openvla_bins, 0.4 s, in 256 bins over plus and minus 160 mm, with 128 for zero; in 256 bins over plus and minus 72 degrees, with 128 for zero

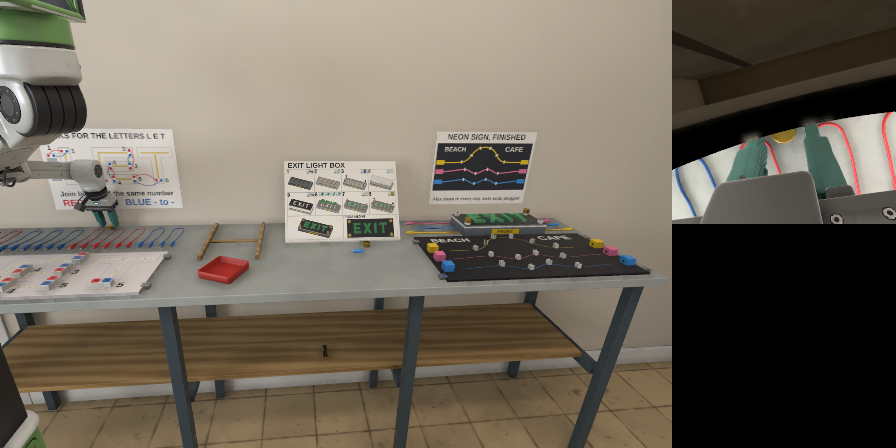R -854 -2 1374, -5 80 60, 100 2 6, 36. Base. Camera 537, 2 -93 -36

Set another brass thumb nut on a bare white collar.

128 133 130 128 128 128 97 128 128 128
